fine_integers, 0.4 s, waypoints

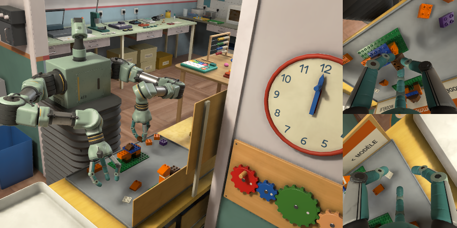R 568 -276 933, 48 -6 -88, -80 -45 -40, 59, tips 0 -37 147, 33 19 147, -33 19 147. L 416 65 929, 2 3 -100, -3 100 3, 22, tips 0 11 147, 21 -9 150, -22 -9 151. Base. Camera 1359 -930 1723, -55 71 -44, 76 64 8
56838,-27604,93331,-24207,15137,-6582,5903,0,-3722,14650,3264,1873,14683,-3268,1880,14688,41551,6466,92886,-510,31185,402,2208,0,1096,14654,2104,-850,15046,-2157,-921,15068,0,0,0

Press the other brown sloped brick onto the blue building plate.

56824,-27618,93339,-24208,15132,-6586,5885,0,-3723,14645,3236,1848,14676,-3259,1917,14741,39778,3633,92114,-280,31243,258,755,0,968,14601,711,-596,14611,-762,-625,14635,-2,0,-2
